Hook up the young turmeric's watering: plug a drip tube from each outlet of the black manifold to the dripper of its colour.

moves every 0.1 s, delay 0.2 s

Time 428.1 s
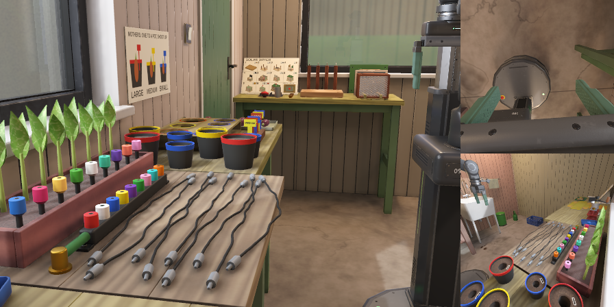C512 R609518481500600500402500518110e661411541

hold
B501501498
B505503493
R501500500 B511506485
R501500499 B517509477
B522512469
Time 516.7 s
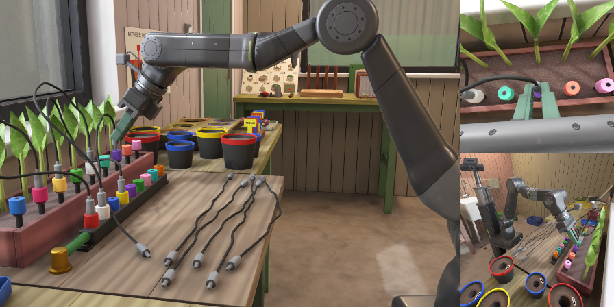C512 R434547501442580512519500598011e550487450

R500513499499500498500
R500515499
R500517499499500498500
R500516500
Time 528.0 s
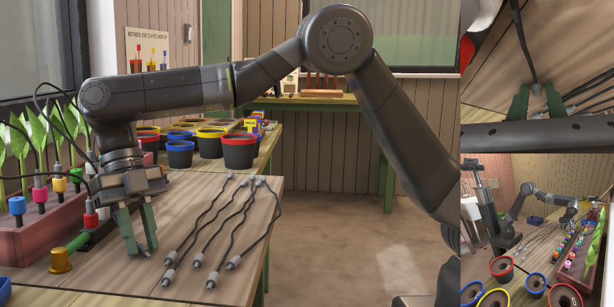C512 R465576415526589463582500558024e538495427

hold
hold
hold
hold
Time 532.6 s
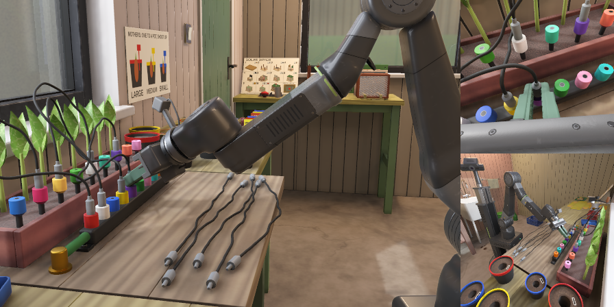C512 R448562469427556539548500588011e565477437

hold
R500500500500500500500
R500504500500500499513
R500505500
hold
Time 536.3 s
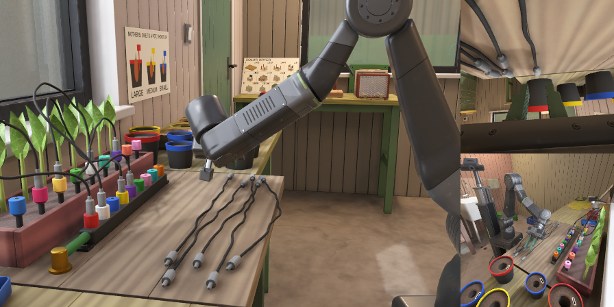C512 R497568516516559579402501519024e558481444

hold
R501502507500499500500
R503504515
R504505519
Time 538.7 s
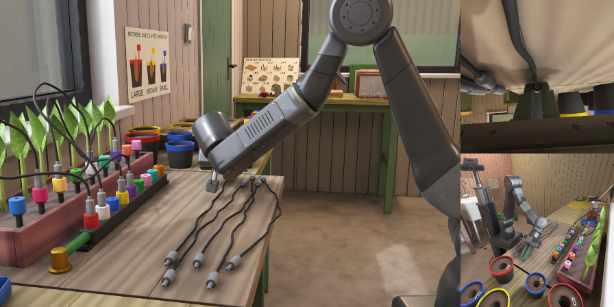C512 R499571526514560579402499519011e558482449

R490468494488515518500
R486472492487516519500
R484476491486517520500
R483477490486517520500
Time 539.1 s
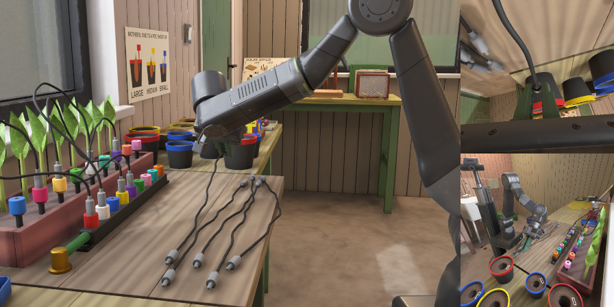C512 R494556524512576564412479542011e563479447

R482478490486517520500
R481478489486517520500
R480478489486517520500
R481478489486517520500
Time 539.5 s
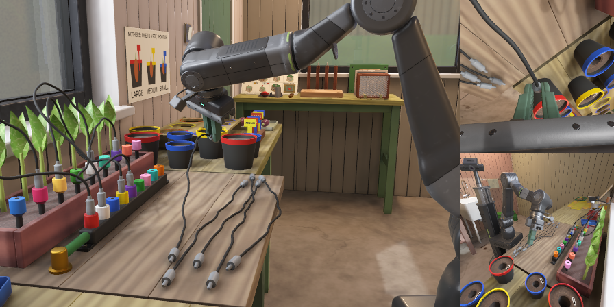C512 R487548520503588547431468565011e564479448

R481478489486517520500
R481478489486517521500
R480478488486517521500
R478479489486517520500
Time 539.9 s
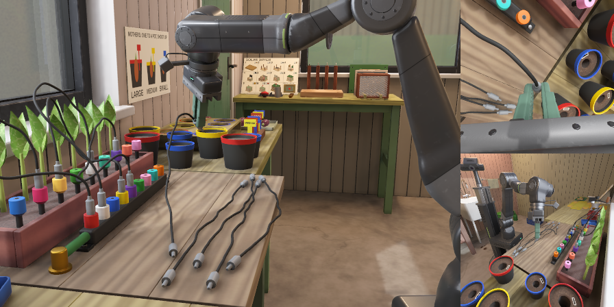C512 R478538516484595529462467587011e565478450

R475485491486517520500
R472492493486517520500
R469501496486517521500
R465512500487516520500
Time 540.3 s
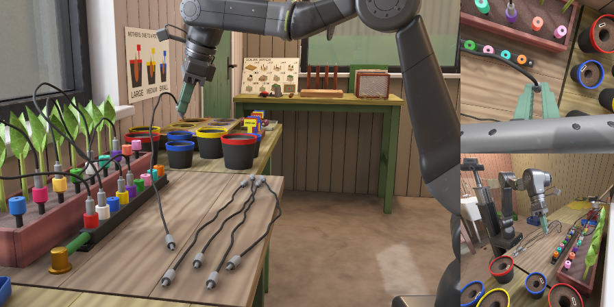C512 R467531512461591516495481598011e566478450

R460521504491511514500
R458526507495506507500
R464523506499502503500
R474516504
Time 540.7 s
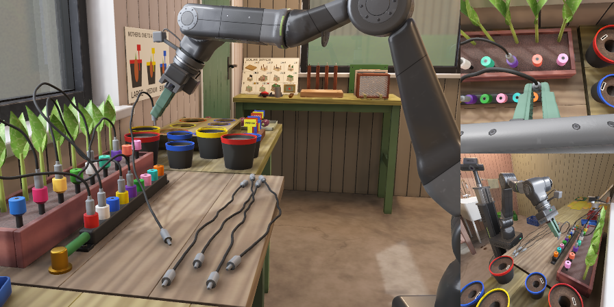C512 R450538512443582511518499598011e558483454

R487507501500500501500
hold
hold
hold
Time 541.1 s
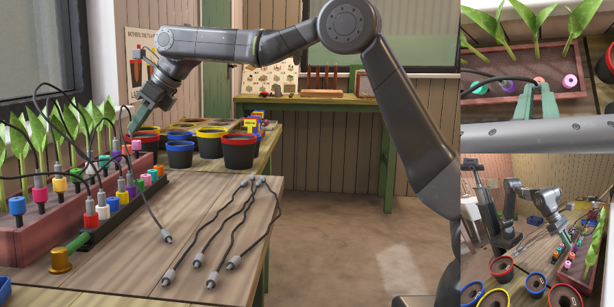C512 R440544514442581511519500598011e552488456

hold
hold
hold
hold
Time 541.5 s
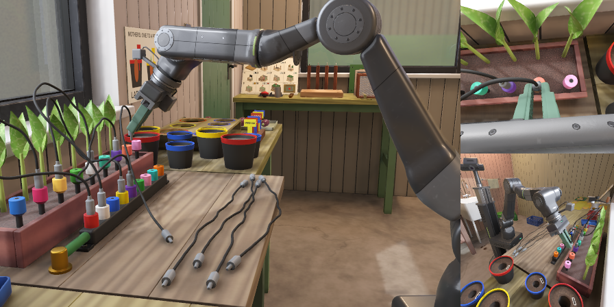C512 R441544514442581511519500598011e552487456

R501499498
hold
hold
hold
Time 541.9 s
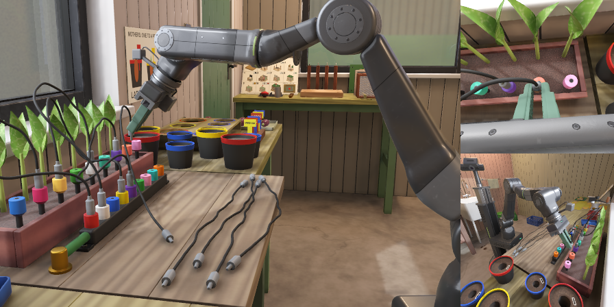C512 R441544514442581511519500598011e552487456

hold
hold
hold
hold
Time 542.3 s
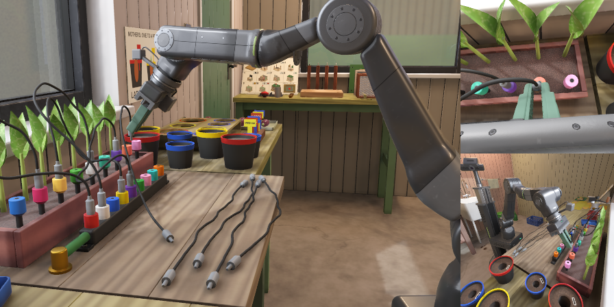C512 R441544514442581511519500598011e552487456

hold
R500499500
R495502502
R490504504501501500500
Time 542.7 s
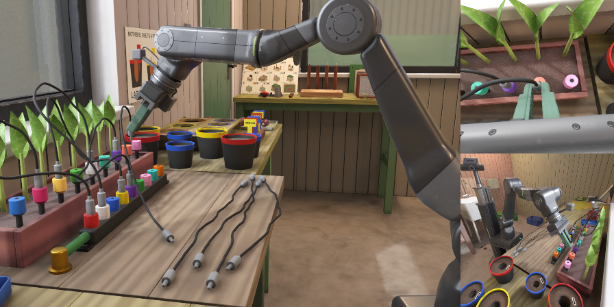C512 R441544514442581511519500598011e552488456

R492505503
R497505500
R500505500
R501506499
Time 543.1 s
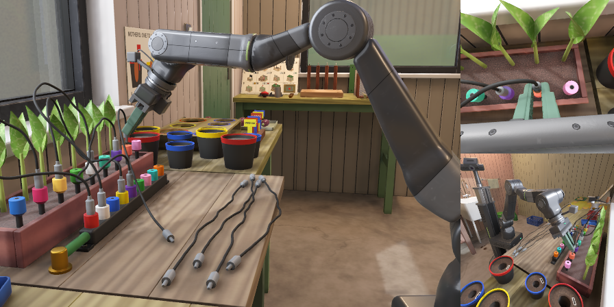C512 R437546516442581512520499598011e549490457

R501509499499500499500
R500513499499500498500
R499516500499500498500
R500519500499500498500
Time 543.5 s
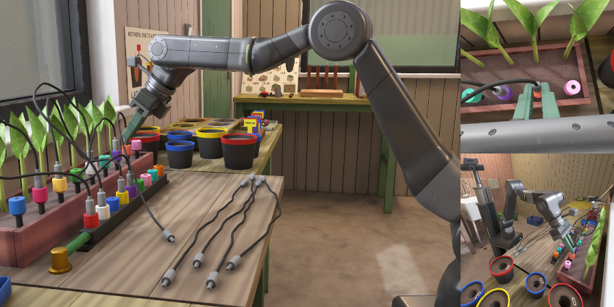C512 R437549516442581512520500598011e548491458

R499519500499500497500
R499515500499500497500
R500507500500500498500
R500498499500500500500
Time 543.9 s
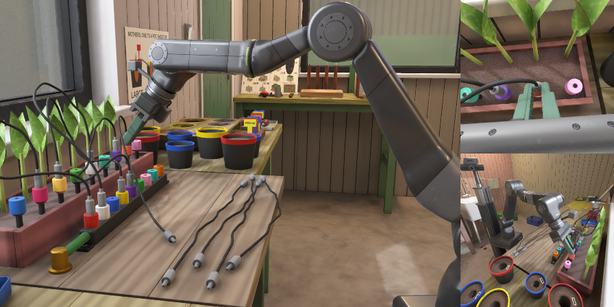C512 R437551516442581512519500598011e548491458

R500496499
R500496499501500501500
hold
hold
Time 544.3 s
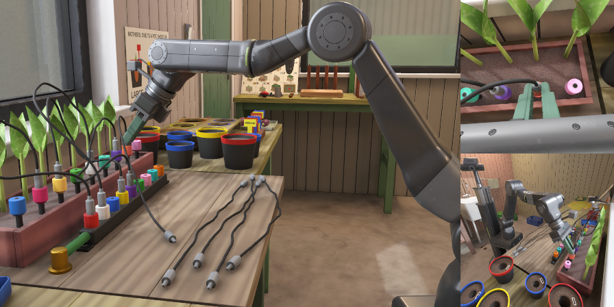C512 R437551516442581512519500598011e548491458

R500496500500500501500
hold
hold
hold
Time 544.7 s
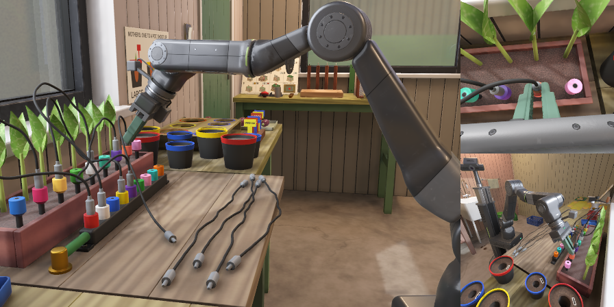C512 R437551516442581512519500598011e548491458

hold
hold
R500500500500500500500
R500504500500500500513
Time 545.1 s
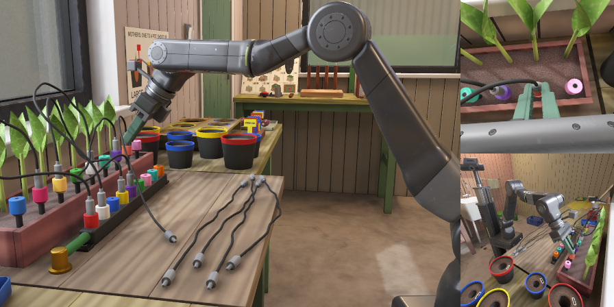C512 R437551516442581512519500598011e548491458

R500505500500500500500
hold
hold
hold
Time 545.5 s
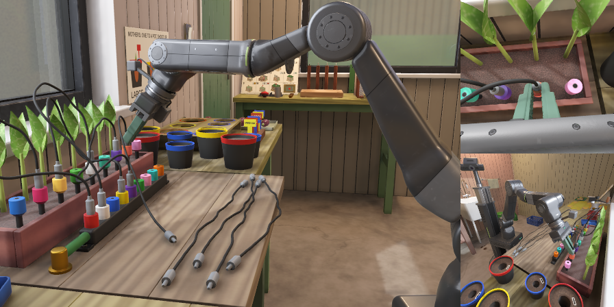C512 R437551516442581512519500598011e548491458

hold
hold
hold
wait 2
R503495498
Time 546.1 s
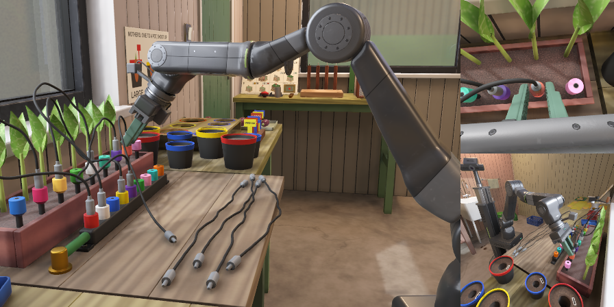C512 R437552516443581511519500598024e548491458

R509485497
R517472496501500501500
R527463494
R534460492500500501500
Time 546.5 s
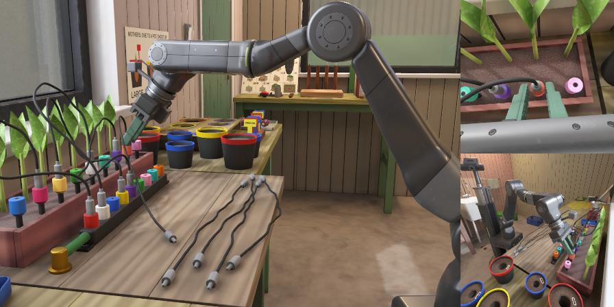C512 R439548515442581512519500598024e552488457

R538458489499500500500
R539460484498502497500
R532479469494506491500
R522502455490510485500
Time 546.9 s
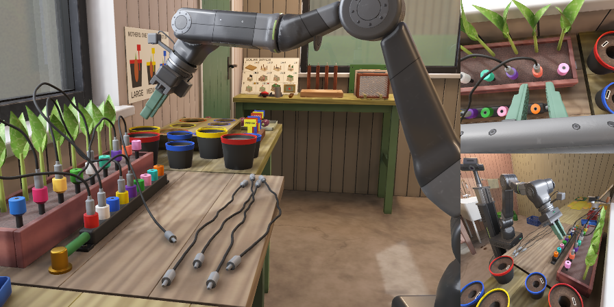C512 R456529510443581512521500598024e567478451

R512517450487513481500
R507523450485514479500
R505525451485515478500
R505524451485515479500
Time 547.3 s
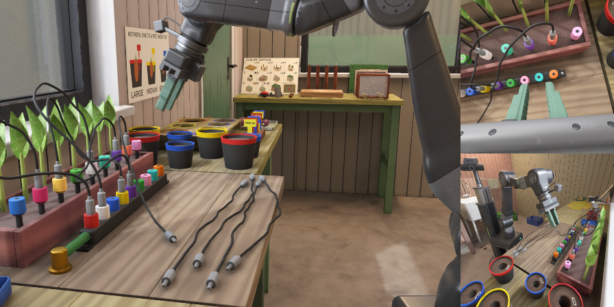C512 R463532493463593505536509593024e565478445

R505524451485514479500
R505524452484514478500
R505525452484515478500
R505524453485515479500
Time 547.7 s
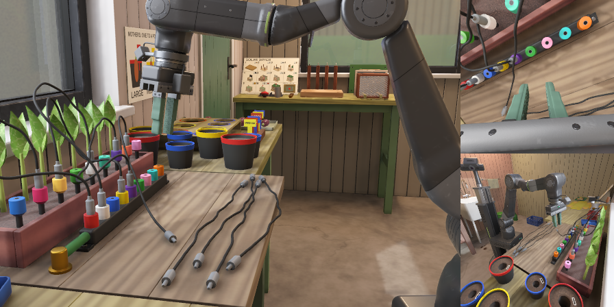C512 R465542472493599488559513580024e553484443

R505524452485514479500
R504525453485514479500
R504530457486513482500
R505533463488511485500
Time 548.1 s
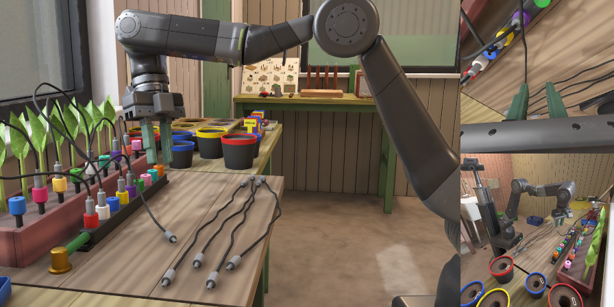C512 R467553452519592465578507562024e543491442

R505532475493507491500
R504527486497503496500
R503515494
hold
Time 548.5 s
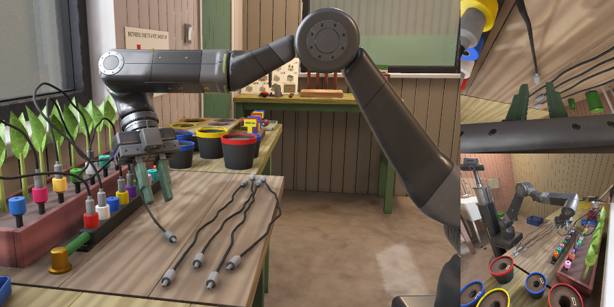C512 R468568438529581450587500550024e538495441

hold
hold
hold
R505502493499500500500
R509504487498501499500
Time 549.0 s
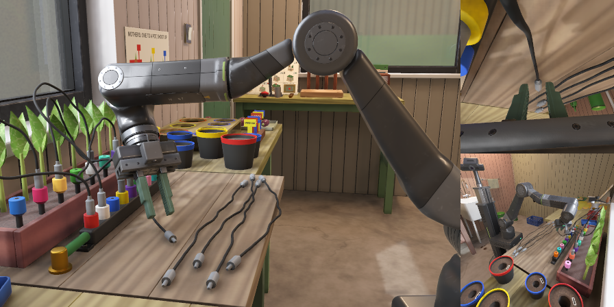C512 R469569438529581449587500550024e538495441

R511505484497502499500
R510506484497503499500
R508508488498502499500
R505509493
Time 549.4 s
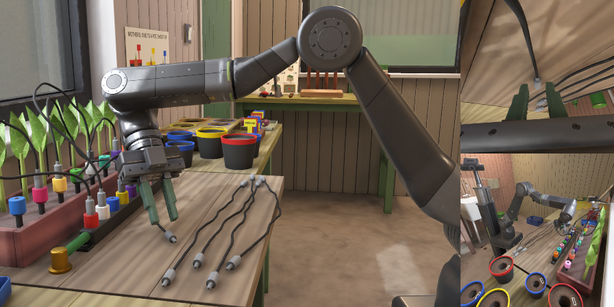C512 R472571432529579446588500548024e540493439

R503508497
R501506499
R501503500
R501501500
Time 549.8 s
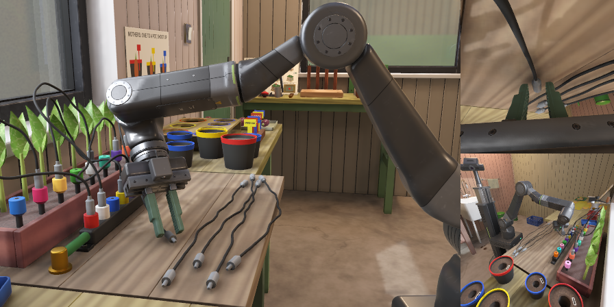C512 R474575429529578445588500547024e540493439

R501500499500500500476
hold
hold
hold
hold
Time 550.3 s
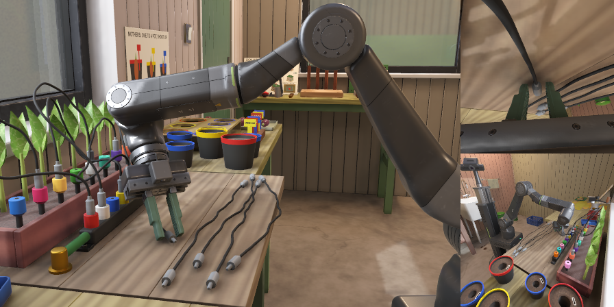C512 R474576429529578445588500547014e540493439

hold
hold
hold
R501489500
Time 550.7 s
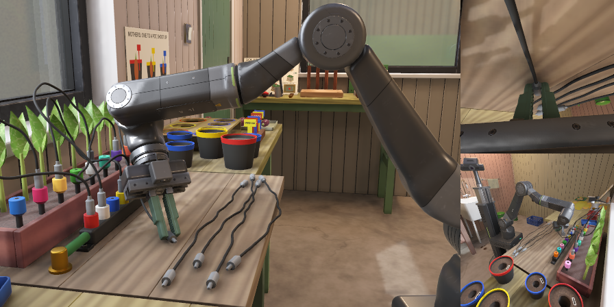C512 R474576429529578445588500547011e540493439

R501477501501499502500
R501467509505496507500
R500466518510493513500
R499474528513491517500
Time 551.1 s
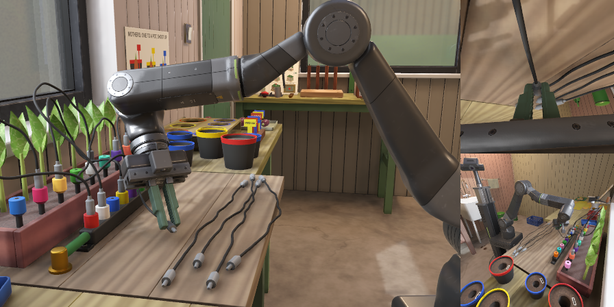C512 R473565432525583450586504550011e544490438

R498484535514490519500
R497489538515489520500
R497491539516489521500
R497492540516489521500
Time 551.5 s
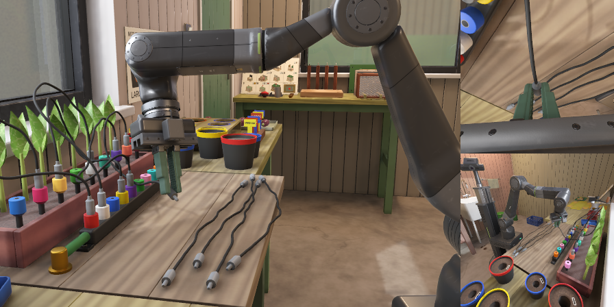C512 R472558447505596472574515565011e555482437

R497492541515489521500
R497492541515489521500
R497492541516489521500
R497492540516489521500
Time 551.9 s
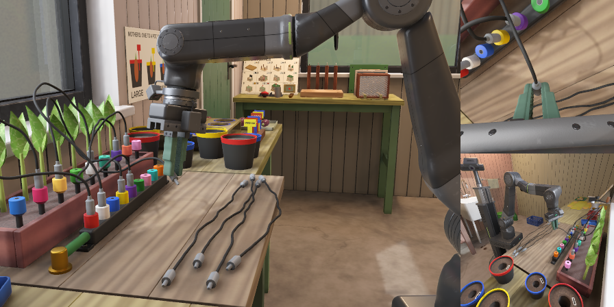C512 R471555465478597493556519580011e567476438

R496492540516490521500
R496493541515490521500
R496492541515489521500
R495492541515489521500
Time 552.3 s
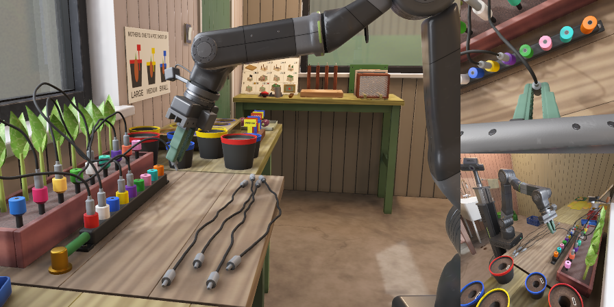C512 R469552483449585508536513592011e577473439

R494493541515490520500
R490498542512492517500
R486504540509494513500
R483512528505497507500
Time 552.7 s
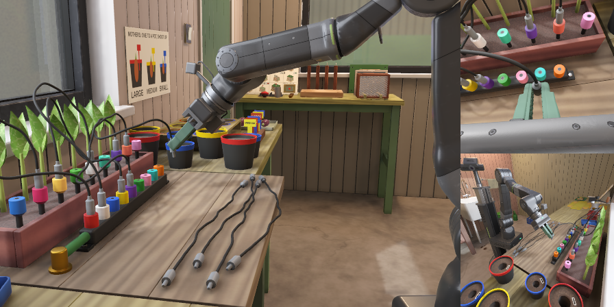C512 R465550502426566514521502598011e579472444

R485514514502499502500
R491509504
hold
hold
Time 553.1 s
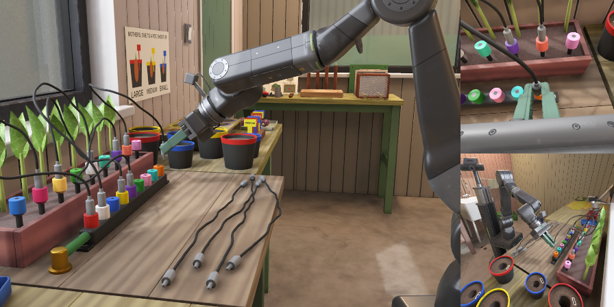C512 R459555508423562515519500598011e572476450

R501499499
hold
hold
hold
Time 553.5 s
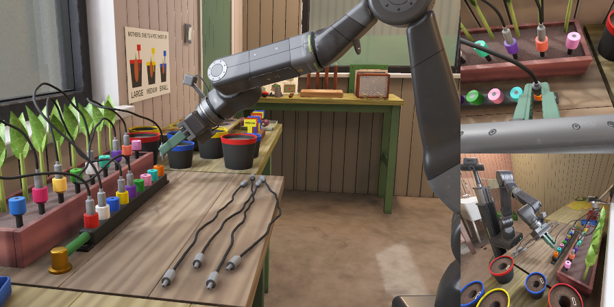C512 R460555508423563515519500598011e572476450

hold
hold
hold
hold
